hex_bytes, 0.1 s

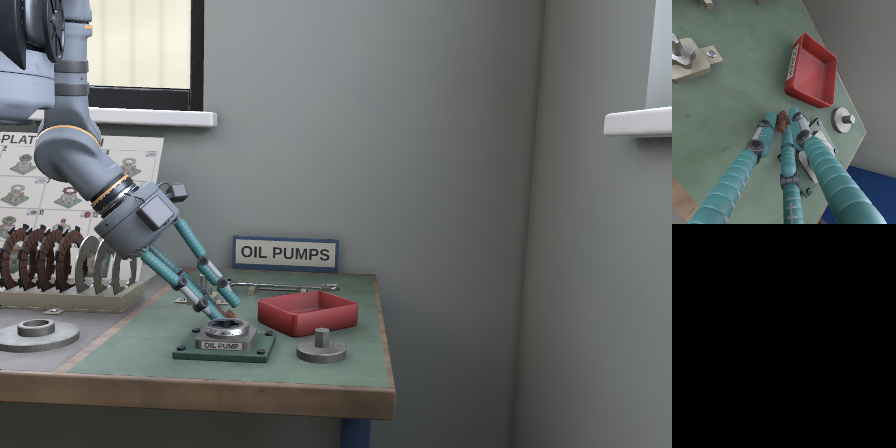R -155 239 872, 66 74 14, 72 -67 16, 24. Base. Camera 1129, 0 13 99, 100 -4 0

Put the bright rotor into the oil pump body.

8097FC794800800800CF0800800800
